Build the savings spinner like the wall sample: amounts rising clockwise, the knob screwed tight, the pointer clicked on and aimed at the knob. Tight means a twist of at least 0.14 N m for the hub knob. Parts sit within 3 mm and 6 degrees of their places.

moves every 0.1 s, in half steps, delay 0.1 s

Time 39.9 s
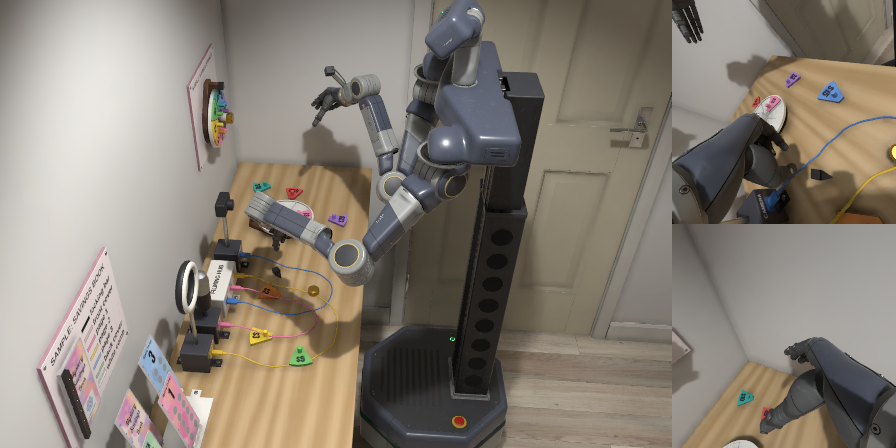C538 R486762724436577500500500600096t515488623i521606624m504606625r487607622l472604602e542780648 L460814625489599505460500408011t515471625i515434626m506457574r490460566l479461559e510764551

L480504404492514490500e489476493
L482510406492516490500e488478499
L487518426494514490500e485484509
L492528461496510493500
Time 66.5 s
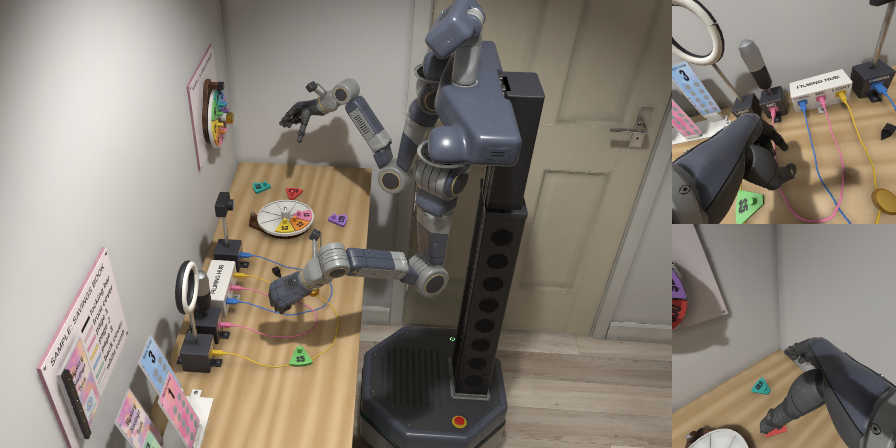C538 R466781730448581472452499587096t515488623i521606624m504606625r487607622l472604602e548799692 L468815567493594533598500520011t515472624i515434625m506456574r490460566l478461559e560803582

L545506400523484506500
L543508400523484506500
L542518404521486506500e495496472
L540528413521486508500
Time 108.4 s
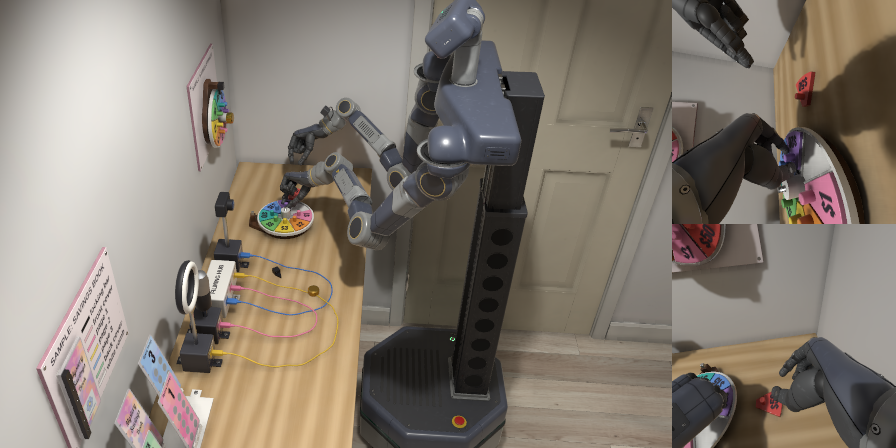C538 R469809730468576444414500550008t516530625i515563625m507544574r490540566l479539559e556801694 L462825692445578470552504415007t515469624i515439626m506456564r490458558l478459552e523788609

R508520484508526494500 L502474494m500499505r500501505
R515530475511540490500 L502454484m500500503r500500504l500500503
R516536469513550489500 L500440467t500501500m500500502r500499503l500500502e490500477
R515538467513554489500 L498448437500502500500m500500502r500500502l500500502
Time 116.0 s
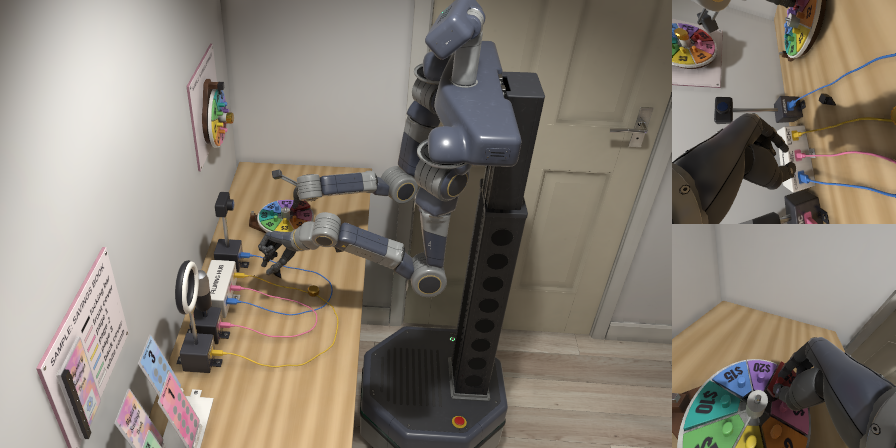C538 R470823689468592523529487595001t515535624i516557625m507545562r490542556l478542551e549798679 L454809597442577473543500410008t515470624i515437626m507456574r490460566l478460559e561803583

R501504498494500507500
R500502500491500510500
R501502502489498510500
R503500503492498506500
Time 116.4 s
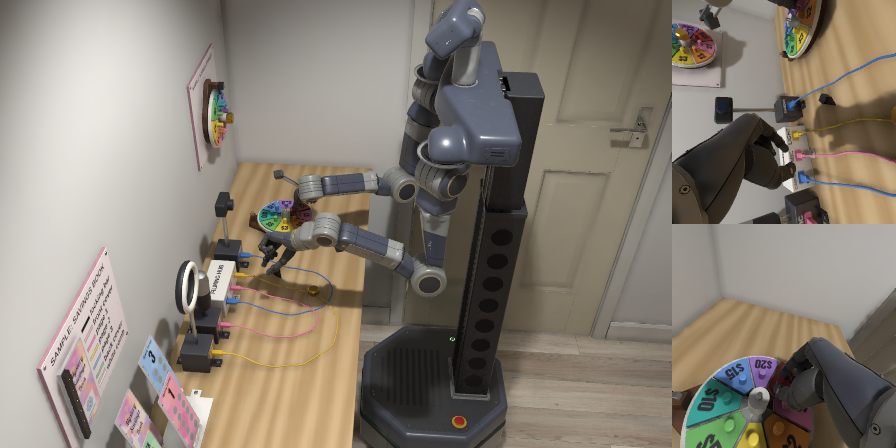C538 R470824688464591519530492595001t515535624i516557625m507545562r490542556l478542551e551799679 L454809598442577473543500410008t515470624i515437626m507456574r490460566l478460559e561803583

R503500503
hold
hold
hold
hold
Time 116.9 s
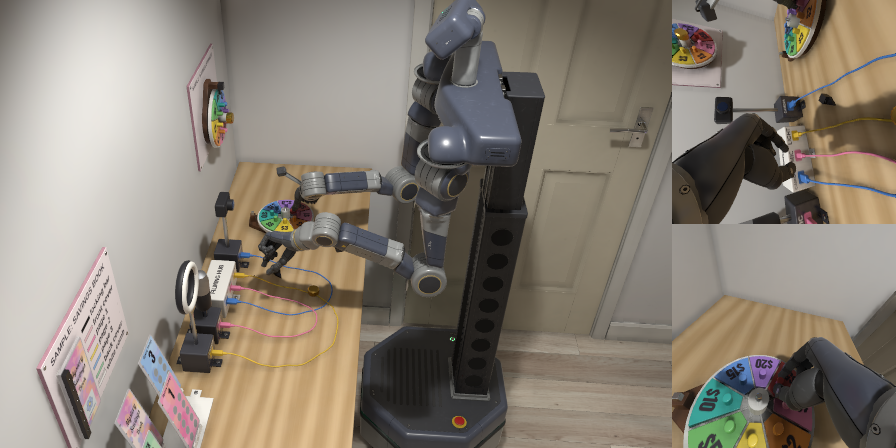C538 R470825689461591515529496596001t515535624i516557625m507545562r490542556l478542551e553799680 L454809597442577473543500410008t515470624i515437626m507456574r490460566l478460559e561803583

hold
hold
R501500502
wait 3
Rt500504499i500496499
Rt500499500i500499500
Rt500498500i500501500
Rt500497500i500503500
hold
hold
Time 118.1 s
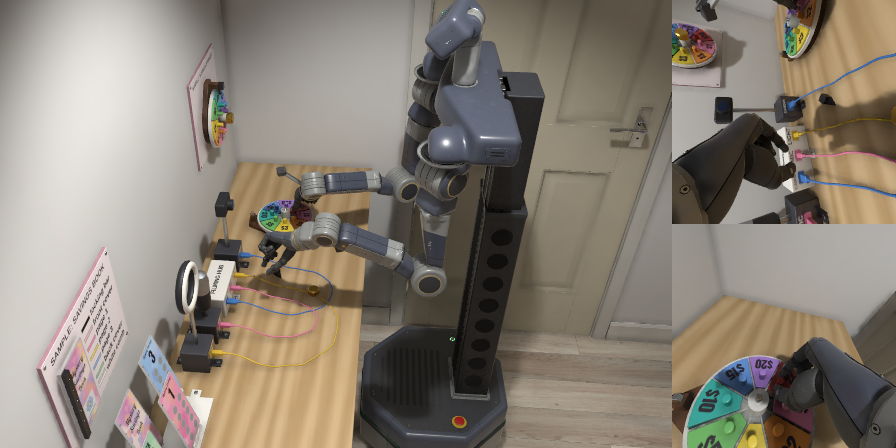C538 R470825689461591515529496596005t515532624i516560625m507545562r490542556l478542551e553799680 L454809598442577473543500410008t515470624i515437626m507456574r490460566l478460559e561803583

R502490501i499502500m500500502r500498503l500499501
R502480501i499502500m500498507r500498506l501498505
R502464501t500499500m500499505r500500505l500498504
R502452501i500501500m499499507r500500503l501498504
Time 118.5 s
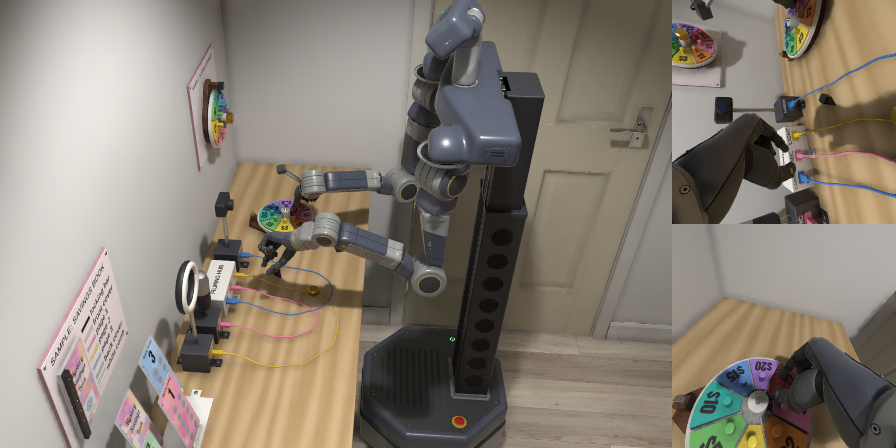C538 R470822689461591515529496596006t515532624i515562625m507544567r490540560l478540554e552799680 L454809598442577473543500410008t515470624i515437626m507456574r490460566l478460559e561803583

R502450501m499501504r500500502l500499504
R502458501
R502476501m500500502r500500502l500500503
Rm500500502r500500502
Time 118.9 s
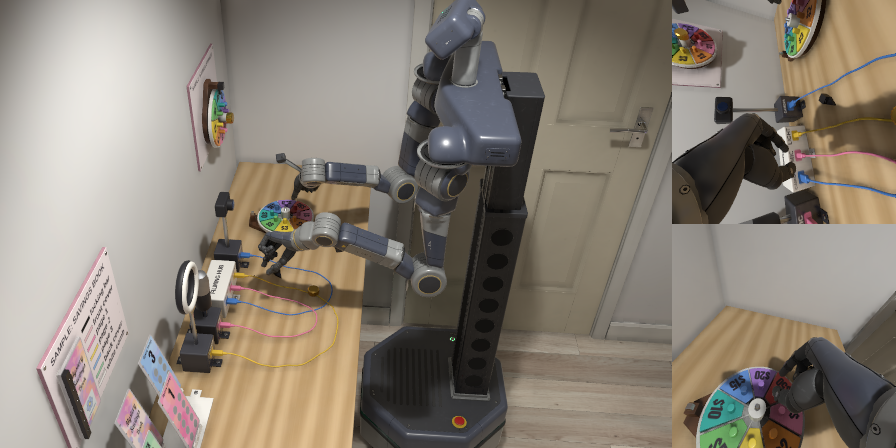C538 R470813689461591515529496596008t515531624i515563626m506544571r490540563l478539558e550798679 L454809598442577473543500410008t515470624i515437626m507456574r490460566l478460559e561803583

hold
Rm500500502r500500502
hold
Rt500495502i500506502m500499505
Rt500482503i501519503m499504522
Rt500468502i503532501m498526543
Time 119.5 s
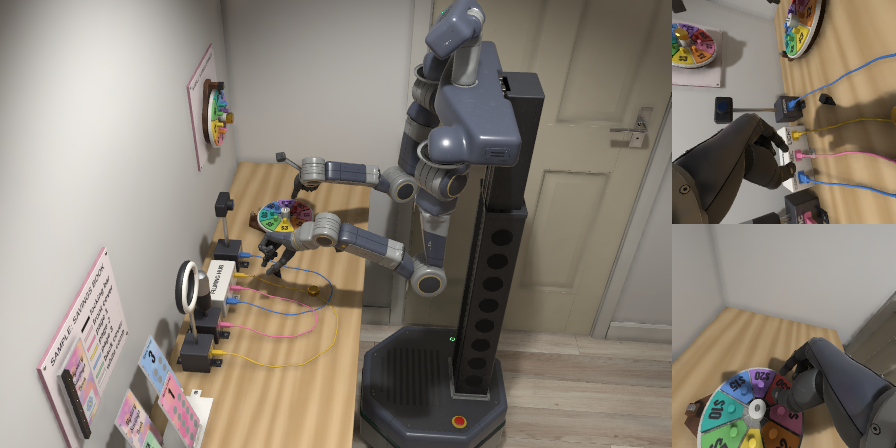C538 R470812689461591515529496596012t515528625i515567627m506543577r490540566l478539560e549798679 L454809598442577473543500410008t515470624i515437626m507456574r490460566l478460559e561803583

Rt500465497i506530498m497549544
Rt501474496i506523496m501556527
Ri505512497m502535507
Rt500495499m503518500
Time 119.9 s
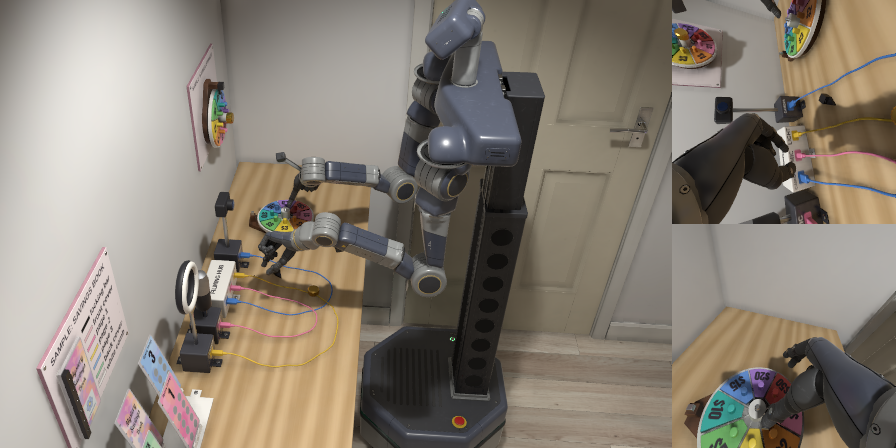C538 R470812689461591515529496596093t515491624i521603625m505595626r490540566l478539560e549798679 L454809598442577473543500410008t515470624i515437626m507456574r490460566l478460559e561803583

Rm501507499
R502498499500496500500t500505501i501496501m500495500 L501496498
R504500485501486498500t500512501i500488501m500489500 L493484481500504500500
R509502467499474496500t500513501i500487501m500488500 L481470462500508500500e461492461
